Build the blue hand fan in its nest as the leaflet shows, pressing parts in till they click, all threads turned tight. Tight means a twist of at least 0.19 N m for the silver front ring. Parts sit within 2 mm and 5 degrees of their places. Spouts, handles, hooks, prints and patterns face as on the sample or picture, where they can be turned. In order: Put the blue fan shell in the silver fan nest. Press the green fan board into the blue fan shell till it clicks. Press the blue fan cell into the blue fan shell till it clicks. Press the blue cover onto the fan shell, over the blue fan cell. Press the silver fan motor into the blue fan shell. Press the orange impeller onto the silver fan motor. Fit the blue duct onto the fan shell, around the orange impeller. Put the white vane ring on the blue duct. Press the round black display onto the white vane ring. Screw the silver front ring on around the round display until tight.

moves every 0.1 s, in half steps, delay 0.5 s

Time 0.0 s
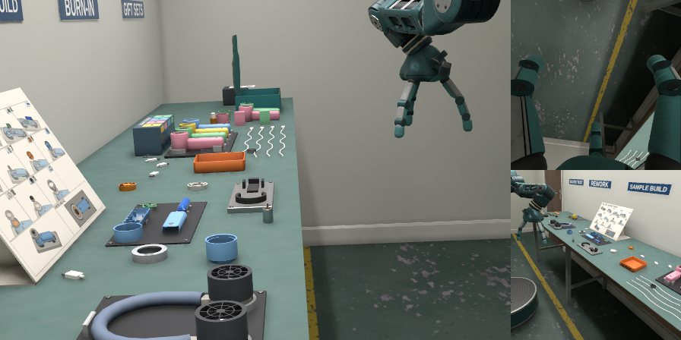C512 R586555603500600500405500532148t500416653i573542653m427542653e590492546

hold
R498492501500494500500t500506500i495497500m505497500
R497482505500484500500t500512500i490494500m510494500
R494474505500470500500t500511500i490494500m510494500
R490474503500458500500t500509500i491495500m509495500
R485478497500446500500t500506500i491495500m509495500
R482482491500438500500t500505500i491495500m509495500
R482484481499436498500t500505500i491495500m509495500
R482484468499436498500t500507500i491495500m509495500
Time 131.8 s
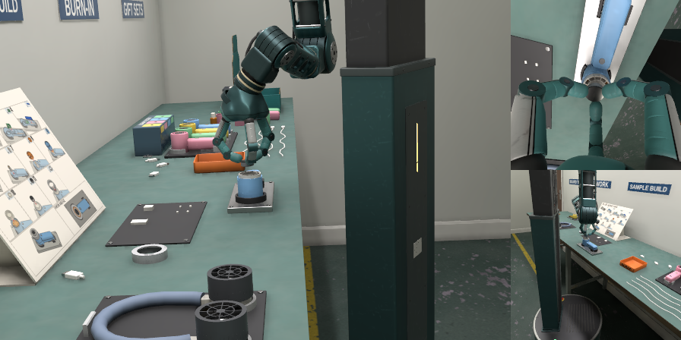C512 R494569594500600501595501470021t500480636i516509636m485509636e534518650

R504514499
R502514499
R500512500
R500512500
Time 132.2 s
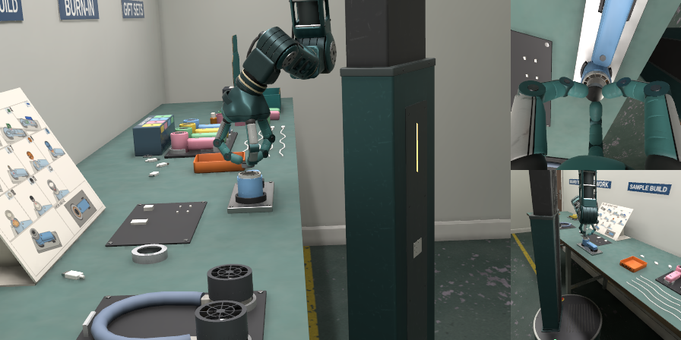C512 R494569594500600500595500470021t500480636i516509636m485509636e534518650

R500510500
R500506500
hold
hold
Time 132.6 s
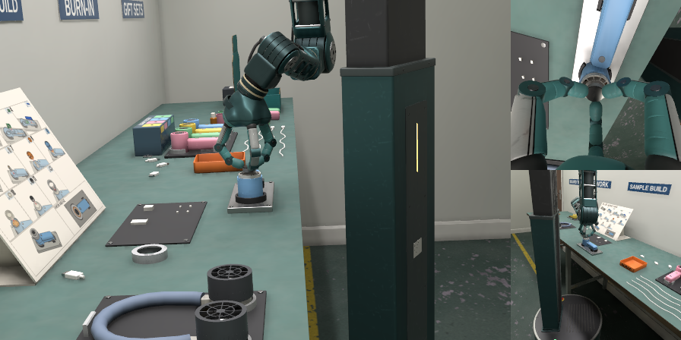C512 R495572594500600500595500470021t500480636i516509636m485509636e534518651

R500510500
R500520500t500512492i485491488m514492490
R500526500t500518487i478486480m522487482
R500532500t500521486i475485477m525486477
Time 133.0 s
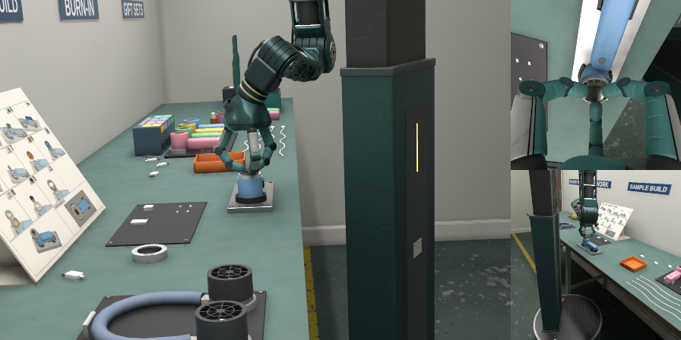C512 R495573594500600500595500470021t500480636i516509636m485509636e534518651

R500530500t500521486
R500530500
hold
hold
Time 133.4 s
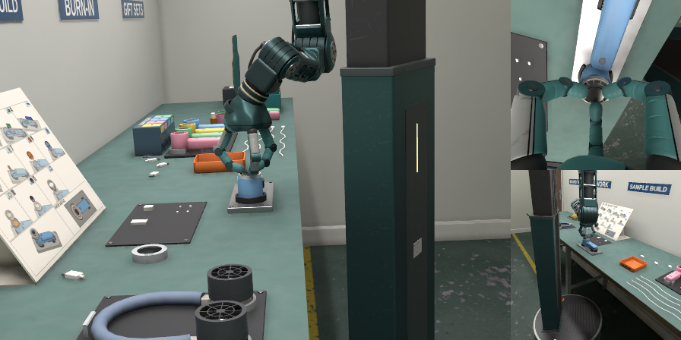C512 R495574594499600499595501470022t500480635i516509635m484509635e534518651

R500512500
R500498500t500516491i479488485m520488485
R500496500t500506497i492495496m508495496
Rt500499499i500500499m500500499
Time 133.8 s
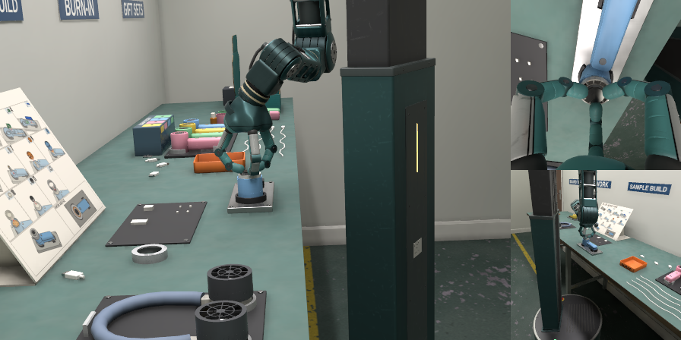C512 R495574594498600499595501470022t500480634i516510634m484509634e534518651

R501498502t500498499i501501499m499501499
Rt500497499i502501499m498501499
Rt500497500i503502500m497502500
Rt500496501i505503501m494503501
Ri505503501m494503501
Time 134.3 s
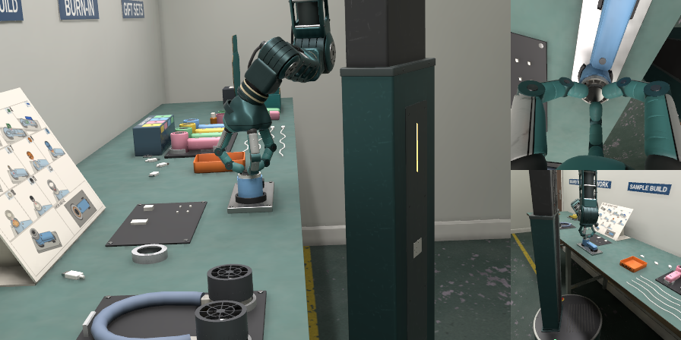C512 R495573594500600500595500470021t500480636i516509636m485509636e534518651

hold
Rt500499501
R500498500t500499501
R500484500
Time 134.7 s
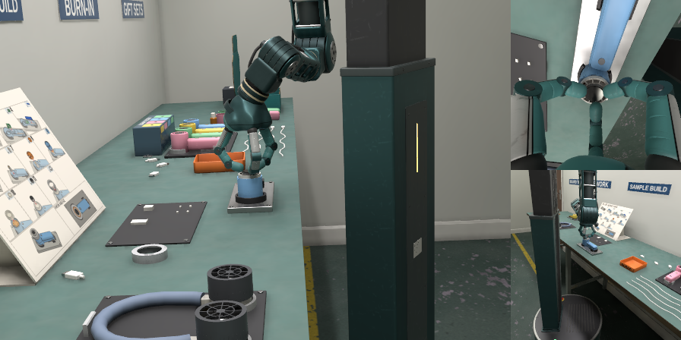C512 R495573594500600500595500470027t500477635i518510635m483510635e534518651

R500470500
R500464500
R500470500i501500501
R500482500
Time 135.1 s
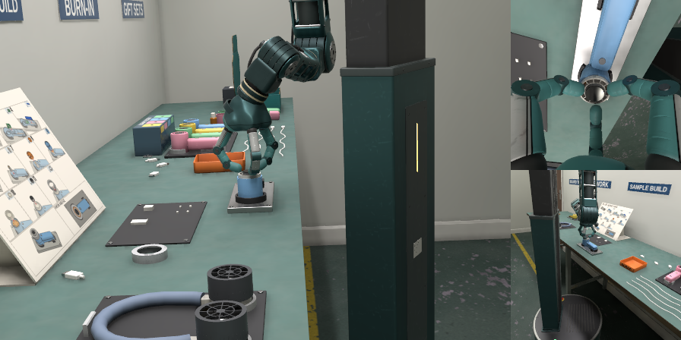C512 R495573594500600500595500470035t500474636i522513636m478513636e534518651

hold
hold
hold
Rt500498502i502501502m497501503
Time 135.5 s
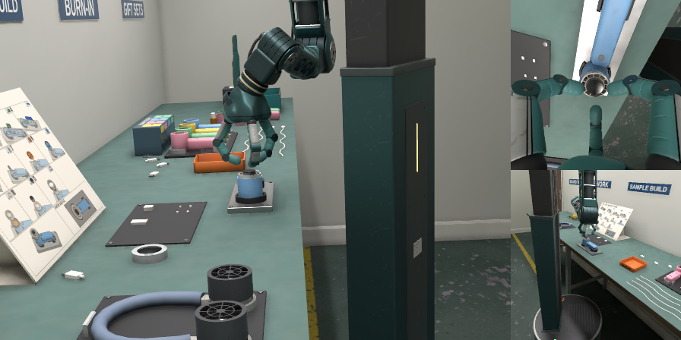C512 R495567594500600500595500470036t500473637i522513636m477513636e534518650

Rt500486511i512507511m487507512
Rt500465517i530518517m469518518
Rt500451514i541524514m459524514
Rt500462506i537522505m463521505
Rt500475499i524514499m477513499
Rt500489498
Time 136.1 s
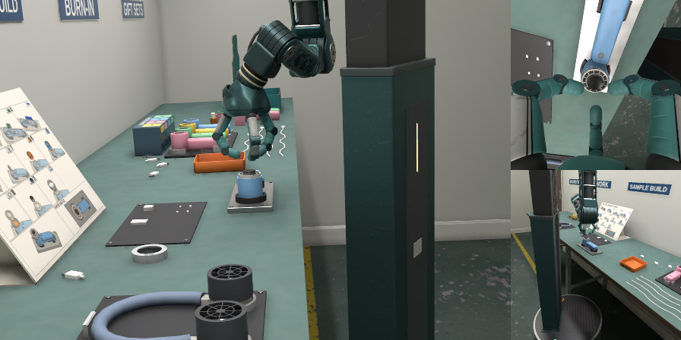C512 R495566594500600500595500470037t500473637i523513637m477513636e534518650

Ri504502499m496502499
hold
R496494493500498500500t500510500i495497500m504498500
R488486479500494500500t500513500i490494500m509495500
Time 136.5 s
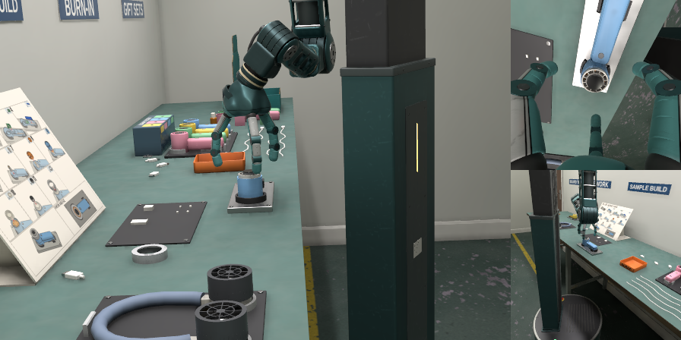C512 R495566594500600500595500470128t500427655i562536655m438536655e534518650

R473486455500486500500m509495499
R458492426500478500500t500507499i491495499m509495499
R445502405500470500500t500505499i491495499m509495499
R440510392500466500500t500505500i491495500m510494500
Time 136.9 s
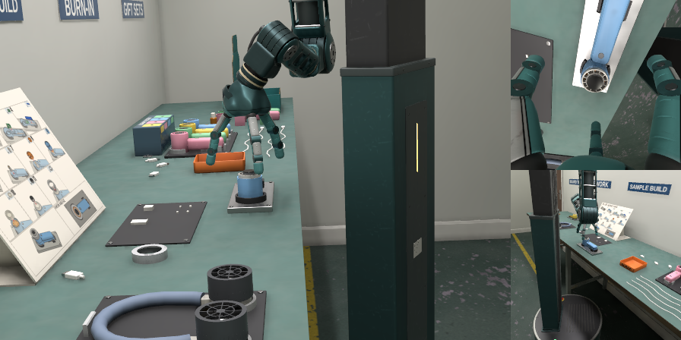C512 R495566594500600500595500470148t500416653i573542653m428542653e534518650

R436518387500466500500t500505500i490494500m511494500
R435520386498466501500t500506500i489494500m511494500
R436524387498464501500t500507500i490494500m511494500
R436526387498464501500t500508500i490494500m511494500
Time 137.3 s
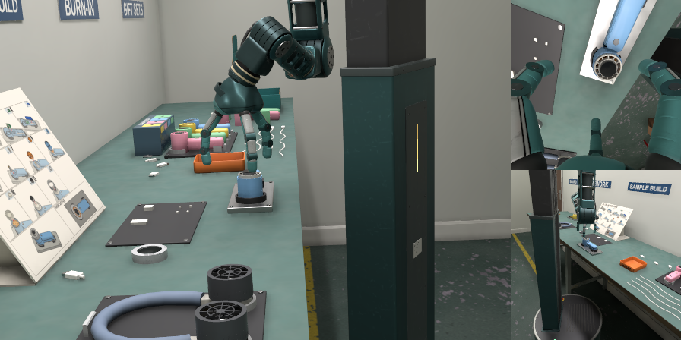C512 R488564582500600500598500482124t500430653i561535653m439535652e530521636

R436528387498466501500t500508500i491495500m509495500
R436530387497466500500t500509500i496498500m504497500
R441532393497468500500t500509500i496498500m503498500
R448532405498470501500t500510500
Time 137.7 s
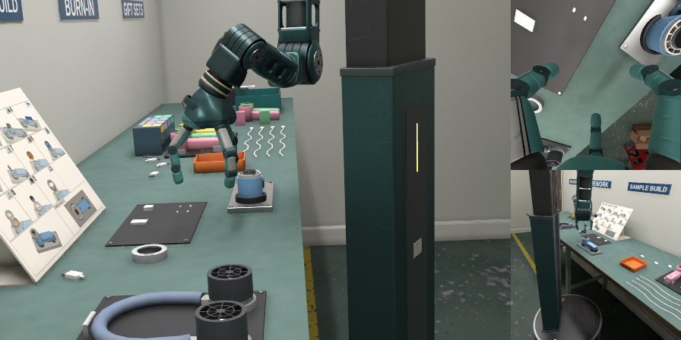C512 R477567562500600501600500504104t500436652i551529653m450529652e523521621

R458528426497476503500t500503500i493496499m507496499
R472524450496484501500t500515497i478487494m522488494
R487518475497492500500t500502500i498499500m501499500
Rt500501500i505503501m494503501
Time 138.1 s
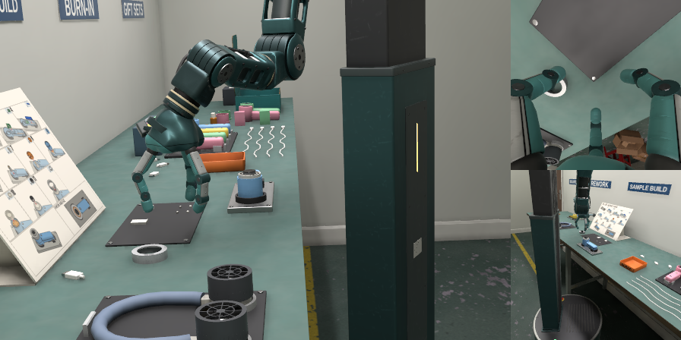C512 R462573535501600501595499532080t500447652i540523652m460523652e508513596

Rm488507503
hold
R500500500
hold
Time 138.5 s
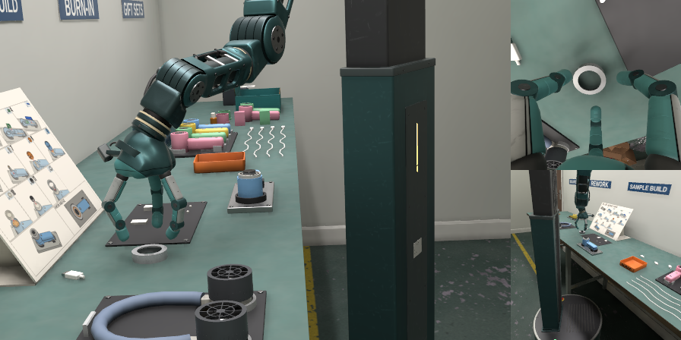C512 R454579521501600500589499546053t500459651i528516650m473516650e501505584

hold
R499516498
R497530497t500502500i498499500m503499500
R499534498t500508500i493496500m507496500
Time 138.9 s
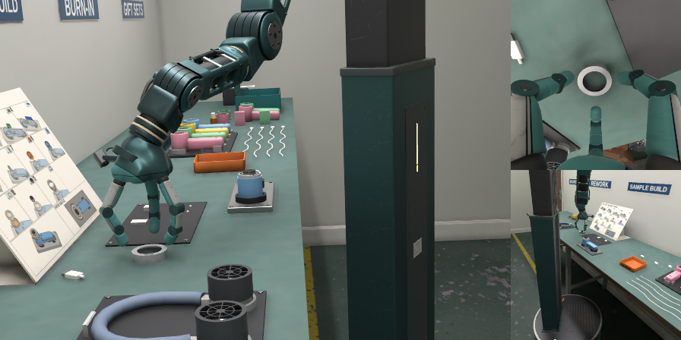C512 R454579521500600500589500546069t500457652i537521652m463521652e501505584

R499526498t500510500i496498500m504497500
R500516500t500504500i496498500m505497500
Rt500504500i496498500m504497500
Ri495497499m506497499
Rt500508498i489494497m511494497
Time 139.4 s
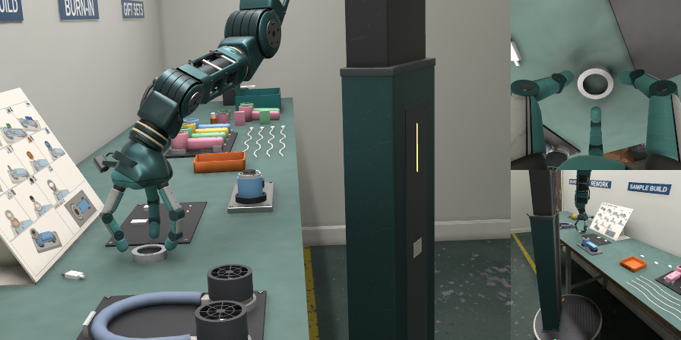C512 R453583520500600500589500546068t500457652i537521652m463521653e499502582

Rt500512496i483490494m517490494
Rt500512496
R498498501501500502500t500513496i482490494m517490493
R497482505i482489493m518489493
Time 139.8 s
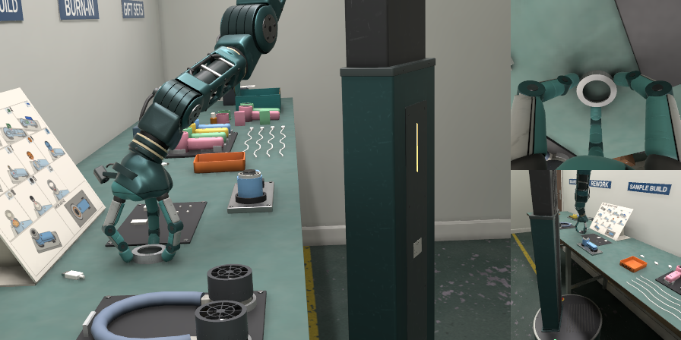C512 R453586520500600500589500546055t500465652i532518652m469518653e499501581

R496464514500504500500t500513496
R489454543500510500500
R480452576500518500500
R470454602500524500500
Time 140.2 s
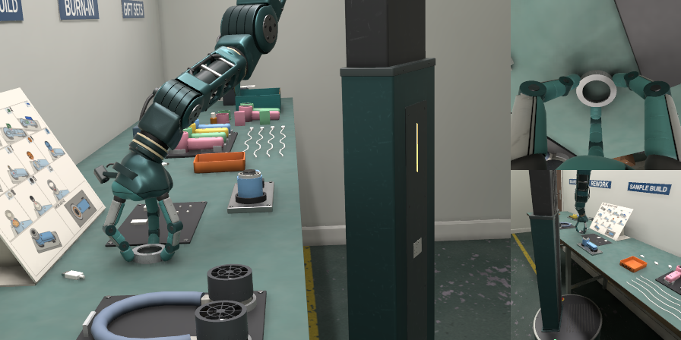C512 R453586520500600500589500546052t500467652i530518652m470517652e499501581

R465458614500526500500
R462466621502528499500
R461472623502530499500
R461476623502530499500
